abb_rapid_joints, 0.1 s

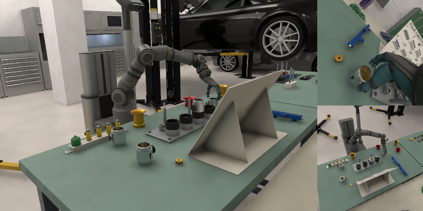R joints -20 27 44 87 -58 70 91, 419 341 76, 0 0 -100, 98 -20 0, 65, tips 13 1 105, 17 78 105, 3 78 106. Torso joints 429. Base. Camera 1139 -804 419, -68 68 -28, 71 70 -4
MoveAbsJ [-20.2,27.0,44.4,87.4,-58.2,70.4,91.2], vmax, fine, tool0;
g_MoveTo 64.9;
Set_thumb [12.9,0.6,104.7];
Set_index [17.4,78.0,105.2];
Set_middle [3.4,78.1,105.5];
Set_torso [428.7];
Set_base [0.0,0.0,0.0];

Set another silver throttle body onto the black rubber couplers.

MoveAbsJ [-20.8,28.2,43.3,89.8,-59.8,68.0,94.1], vmax, fine, tool0;
g_MoveTo 60.3;
Set_thumb [12.9,3.6,104.7];
Set_index [17.3,74.0,105.2];
Set_middle [3.4,74.6,105.5];
